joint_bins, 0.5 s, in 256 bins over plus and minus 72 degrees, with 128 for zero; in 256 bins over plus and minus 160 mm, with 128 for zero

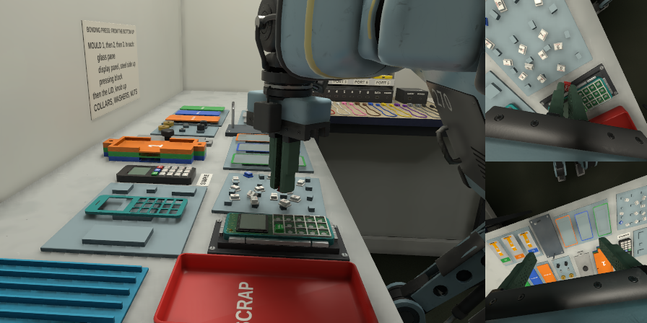R joints 157 34 -89 102 -54 104 -107, 409 -139 322, 0 0 -100, 0 100 0, 110. L joints 122 63 -91 125 92 -91 109, 416 279 61, 0 0 -100, -74 68 0, 9. Torso joints 375. Base. Camera 399 785 250, 14 -94 -31, -99 -15 2

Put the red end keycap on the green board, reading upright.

128 128 128 128 128 128 128 255 123 138 131 126 125 129 192 18 128 128 128 128
